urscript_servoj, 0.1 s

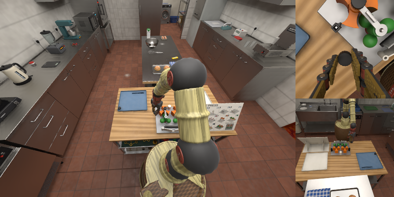R joints 15 2 40 108 2 30 -130, 457 -109 988, 2 1 -100, -92 -40 -2, 30. Torso joints 306. Base. Camera 46 159 1792, 57 -26 -78, -42 -91 0
servoj([0.2607, 0.0271, 0.6978, 1.8801, 0.0268, 0.5186, -2.2637])
rq_move(197)
set_torso([0.306])
set_base([0.000, 0.000, 0.0000])

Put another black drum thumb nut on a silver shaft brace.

servoj([0.3687, -0.0339, 0.6993, 1.9443, 0.0034, 0.5232, -2.4708])
rq_move(252)
set_base([0.000, 0.000, 0.0002])
